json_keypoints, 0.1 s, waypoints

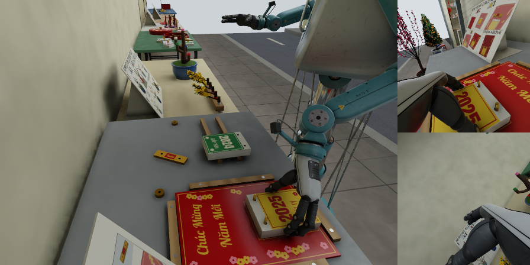R 464 -94 340, 7 100 3, 100 -7 1, 96, tips 15 -12 123, 21 106 124, 4 106 125. L 5 561 30, 35 30 -89, 68 -73 2, 96, tips 15 14 122, 21 -97 125, 4 -97 125. Base. Camera -23 948 459, 46 -71 -54, -84 -55 0
{"right": {"points": [456.0, -213.9, 336.2, 406.0, -90.4, 339.3, 521.7, -98.0, 340.6], "thumb": [15.0, -12.0, 123.1], "index": [21.2, 105.6, 124.3], "middle": [4.0, 106.3, 125.3]}, "left": {"points": [-36.4, 525.0, 136.5, 44.8, 518.1, 31.0, -33.9, 603.3, 28.7], "thumb": [15.3, 14.5, 122.2], "index": [20.8, -96.7, 125.0], "middle": [4.2, -97.4, 125.4]}, "base": [0.0, 0.0, 0.000]}

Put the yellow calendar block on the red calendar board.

{"right": {"points": [456.0, -214.1, 336.2, 406.0, -90.6, 339.3, 521.7, -98.2, 340.6]}, "left": {"points": [-40.6, 521.0, 147.3, 40.7, 514.1, 41.9, -38.0, 599.3, 39.5], "thumb": [15.4, 17.8, 120.7], "index": [20.8, -100.2, 124.9], "middle": [4.1, -99.9, 125.4]}, "base": [0.0, -0.2, 0.000]}
